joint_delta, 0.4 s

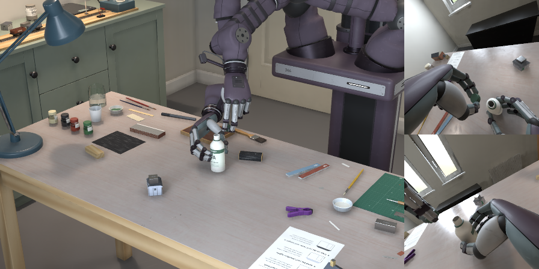R joints 3 61 -5 111 -22 -57 60, 683 -100 59, 42 79 -44, 89 -47 0, 34, tips 16 15 139, 20 64 141, 4 64 141, -12 61 136, -27 60 121. L joints -66 90 -67 71 32 46 66, 679 -65 153, 2 -12 -99, -72 -69 7, 14, tips 13 -28 139, 23 -57 140, 5 -57 140, -9 -36 58, -23 -36 52. Torso joints 538. Camera 2007 874 889, -72 -55 -43, -61 79 -2

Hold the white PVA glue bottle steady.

R525508525495496504477485t500530493i499482494m500488495r500498499 L509511498475517534577486t503471489i497516493m501515493r500500500l500500500
